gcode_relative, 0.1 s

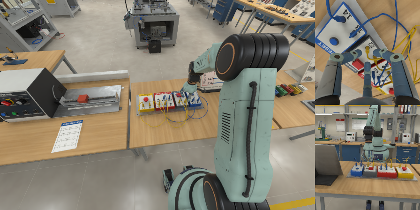R 516 -89 110, 1 -1 -100, -36 93 -1, 32, tips 0 -24 146, 21 12 147, -21 12 146. Base. Camera 45 200 715, 58 -8 -81, -14 -99 0

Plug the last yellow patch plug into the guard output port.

G91 G1 X-3.1 Y1.2 Z20.2 A0.9 B-0.9 C-1.9 S40.7
M100 (thumb) 0.0 -2.0 0.0
M100 (index) 1.5 1.2 0.0
M100 (middle) -1.8 1.1 -0.1
